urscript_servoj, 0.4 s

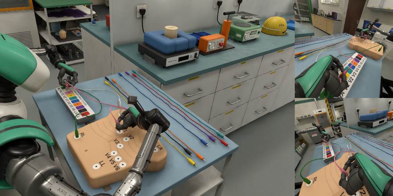R joints 87 71 -60 109 137 -71 0, 441 -144 934, -57 48 -66, 64 77 0, 1, tips 18 35 106, 18 57 107, 7 45 62, -10 43 56, -22 42 50. L joints 84 102 -66 117 150 -67 -16, 390 263 910, -42 -61 -67, -82 58 0, 0, tips 17 -36 106, 18 -58 109, 7 -45 62, -10 -43 56, -22 -42 50. Torso joints 115. Base. Camera 95 -792 1523, 51 68 -53, 82 -57 5
servoj([1.5270, 1.2375, -1.0491, 1.8989, 2.3939, -1.2453, -0.0040]) # right
rq_move(253) # right
set_thumb([0.018, 0.035, 0.106]) # right
set_index([0.018, 0.057, 0.107]) # right
set_middle([0.007, 0.045, 0.062]) # right
set_ring([-0.010, 0.043, 0.056]) # right
set_little([-0.022, 0.042, 0.050]) # right
servoj([1.4613, 1.7856, -1.1514, 2.0496, 2.6162, -1.1618, -0.2748]) # left
rq_move(255) # left
set_thumb([0.017, -0.036, 0.106]) # left
set_index([0.018, -0.058, 0.109]) # left
set_middle([0.007, -0.045, 0.062]) # left
set_ring([-0.010, -0.043, 0.056]) # left
set_little([-0.022, -0.042, 0.050]) # left
set_torso([0.115])
set_base([0.000, 0.000, 0.0000])

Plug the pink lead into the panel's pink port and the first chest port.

servoj([1.4954, 1.2282, -1.0484, 1.8811, 2.4432, -1.2439, -0.0373]) # right
rq_move(255) # right
set_thumb([0.018, 0.040, 0.104]) # right
set_index([0.019, 0.051, 0.104]) # right
set_middle([0.007, 0.044, 0.063]) # right
set_ring([-0.010, 0.043, 0.055]) # right
set_little([-0.022, 0.042, 0.051]) # right
servoj([1.4482, 1.7782, -1.1774, 2.0325, 2.6661, -1.1662, -0.2819]) # left
set_thumb([0.019, -0.045, 0.101]) # left
set_index([0.020, -0.048, 0.103]) # left
set_middle([0.007, -0.045, 0.063]) # left
set_ring([-0.010, -0.044, 0.055]) # left
set_base([0.000, 0.000, -0.0004])
